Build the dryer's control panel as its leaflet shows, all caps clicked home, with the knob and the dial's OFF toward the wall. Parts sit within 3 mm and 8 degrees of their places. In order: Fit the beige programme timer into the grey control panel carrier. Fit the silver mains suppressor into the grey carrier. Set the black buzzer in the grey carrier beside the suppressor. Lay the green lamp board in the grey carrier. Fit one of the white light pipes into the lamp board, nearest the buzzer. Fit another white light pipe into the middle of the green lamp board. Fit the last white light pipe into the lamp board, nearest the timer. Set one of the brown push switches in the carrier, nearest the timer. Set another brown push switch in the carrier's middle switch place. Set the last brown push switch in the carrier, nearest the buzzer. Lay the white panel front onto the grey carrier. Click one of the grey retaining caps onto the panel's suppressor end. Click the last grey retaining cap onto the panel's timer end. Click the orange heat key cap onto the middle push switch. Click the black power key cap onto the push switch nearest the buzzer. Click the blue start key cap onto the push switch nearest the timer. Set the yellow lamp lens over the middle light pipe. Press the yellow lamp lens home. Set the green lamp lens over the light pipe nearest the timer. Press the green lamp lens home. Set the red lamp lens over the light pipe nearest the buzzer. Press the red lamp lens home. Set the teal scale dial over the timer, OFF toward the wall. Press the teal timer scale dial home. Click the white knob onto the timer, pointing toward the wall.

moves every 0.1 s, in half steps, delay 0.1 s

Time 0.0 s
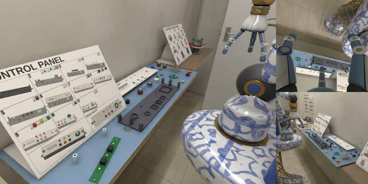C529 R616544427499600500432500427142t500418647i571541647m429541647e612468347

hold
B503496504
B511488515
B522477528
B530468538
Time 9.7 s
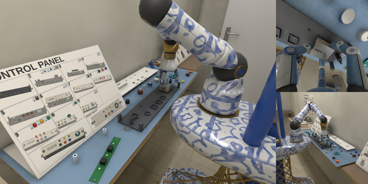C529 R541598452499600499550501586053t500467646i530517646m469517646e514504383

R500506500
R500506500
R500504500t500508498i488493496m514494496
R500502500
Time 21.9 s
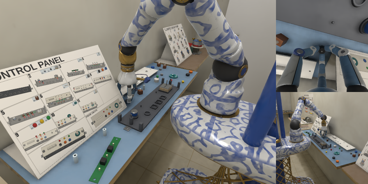C529 R491603418500600499428499431017t500483647i514508647m486508647e529489369

Rt500511495i486492492m514492492
hold
hold
R506472495500502500500
R516448485500506500500e540472482
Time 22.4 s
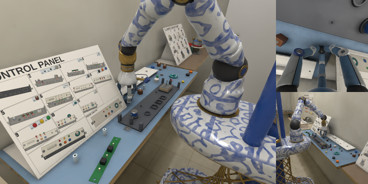C529 R491603418500600499428499431015t500484647i513507646m487507647e529489369

R547454459500514500500e564464466
R573472429500522500500e587458455
R585486413500528500500e598462453
R580500412499526499500e591474454
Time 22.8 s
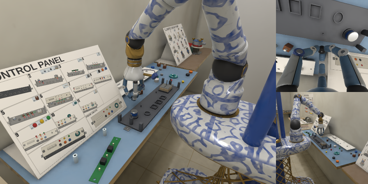C529 R503593407499600499420499440015t500484647i513507646m487507647e549479360

R555520433499518499500
R528532460500512497500
R512522483
R504508496
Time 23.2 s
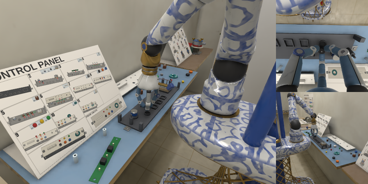C529 R514598395500600500413500451015t500484647i513507646m487507647e556479355

hold
hold
hold
R501502499
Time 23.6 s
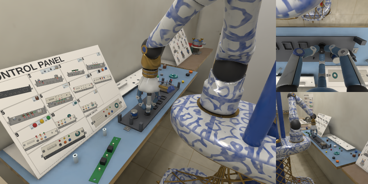C529 R514598395500600499413500451015t500484647i513507646m487507647e555479355

R500506497
R500508500
R499508501
R500508500
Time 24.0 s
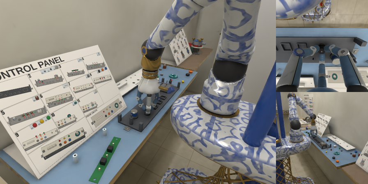C529 R514599395500600499413500451015t500484647i513507646m487507647e555479355

R500508500
hold
hold
hold
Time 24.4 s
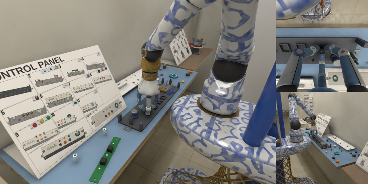C529 R514601395500600499413500451015t500484647i513507646m487507646e553480355

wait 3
Rt500511494i487494493
hold
Rt500506497i493496496m507495496
Rt500500501i499499500m501499500
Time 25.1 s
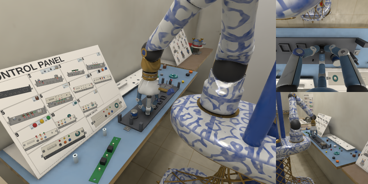C529 R514601395500600499413500451015t500484646i513508646m487507646e553479355

Rt500499500i501500500m499500500
Rt500499500i501501500m499501500
Rt500498499i502501499m499501499
Rt500497500m498501500
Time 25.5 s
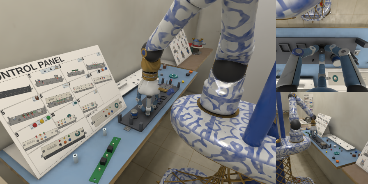C529 R514601395500600499413500451019t500482647i515508647m485508647e553480355

Rt500495500i504502500m495503500
Rt500497500
Ri503502501
hold
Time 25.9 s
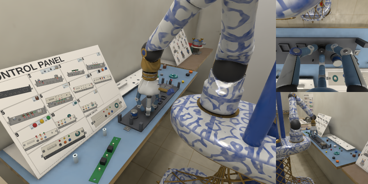C529 R514601395500600499413500451028t500477647i518510646m481511647e553480355

R500486500500502500500t500498500i503502500m498501500
R497458497500504500500
R485440475499510501500
R464442441500520500500e546510455
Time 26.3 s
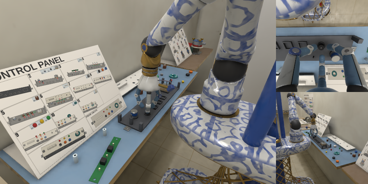C529 R513595394500600499412499453032t500476647i521512647m479512647e557478355

R447456410500530500500e529532432
R437478394499536499500e511546427
R436494390499540499500e497552432
R435500389500542500500e492554439
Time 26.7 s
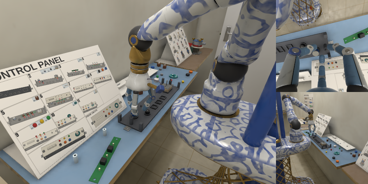C529 R502587374500600499403500475033t500476647i521512647m479512647e564484342

R435500386499544501500e491556446
R435502389496542501500e485558454
R436508390496540501500e477558461
R439522393499536501500e470560465
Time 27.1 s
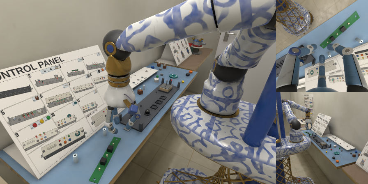C529 R487587346501600499401501511033t500476647i521512647m479512647e561500327

R449538410499528501500e468558472
R469552449496518501500e475546482
R487546477496510501500
R495524491
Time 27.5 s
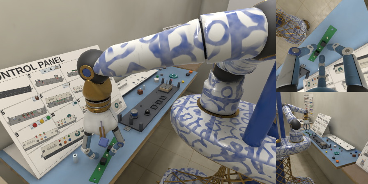C529 R480596333501600499403502526033t500476647i521512647m479512647e556509323

hold
hold
hold
hold
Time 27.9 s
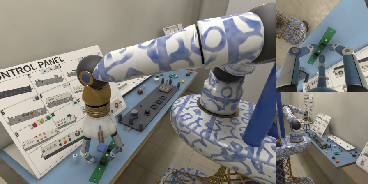C529 R479597333501600498404501526033t500476647i521512647m479512647e555511323

hold
R501502499
hold
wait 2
R499512501t500501499i498499499m502499499
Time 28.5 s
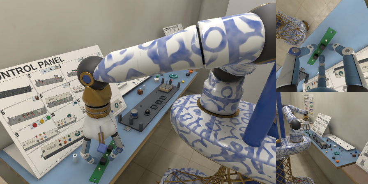C529 R479598332501600498404501526033t500476647i521512647m479512647e555511323

R499524501t500506498i492496497m508495497
R499526501t500502500i498499499m503498499
R501520501t500506498i492496497m508496497
R501512501t500498502i503501502m497502502
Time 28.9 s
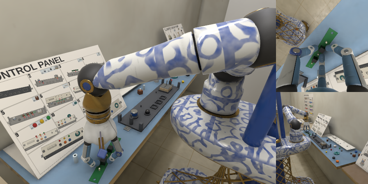C529 R479602332501600498404501526024t500479646i517510645m484509645e554512322

Rt500498501
Ri505503502m495503502
Rt500502501i499500501m501499501
Rt500505500i496498500m504498500
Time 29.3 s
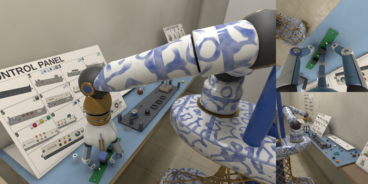C529 R479603333501600498404501526028t500478646i520511646m481511647e554513322

Rt500505500m505497500
Rt500506500i495497500m505497500
Rt500505500i496497500m505497500
Rt500505500i499500500m501500500
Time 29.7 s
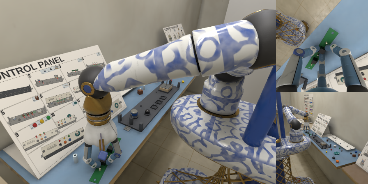C529 R479603333501600498404501526017t500485647i515509647m486508647e554513322

Rt500504498i495497497m506497497
Rt500509495i487493493m513493492
Rt500513492i481489488m520489487
Rt500513492i480489488m520489487
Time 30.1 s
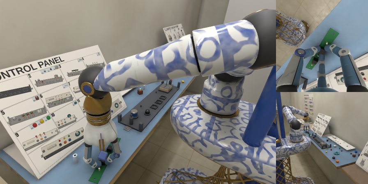C529 R479603333501600498404501526013t500487646i514508646m487507646e554513322

Rt500512493
Ri481490489
hold
hold
R501472501501502501500
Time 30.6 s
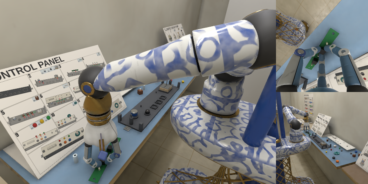C529 R479603333501600498404501526012t500488645i514507646m487507646e554513322

R504442510e517476506
R517428536500504500500e521460513
R529428566500506500500e523448522
R540452593499508499500e520450525
